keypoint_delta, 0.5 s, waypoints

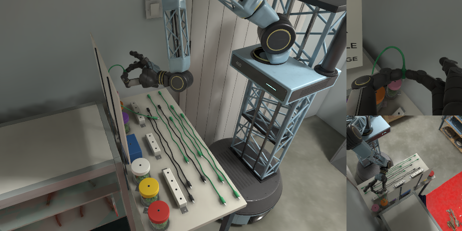R -209 584 941, -90 12 42, 38 -23 89, 5, tips 0 -16 158, 30 95 176, 0 12 161, -30 95 176. Camera 1678, 1 67 74, 100 -1 0

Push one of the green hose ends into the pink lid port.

R425588539494484484488495477t500517488i500500500m500474481
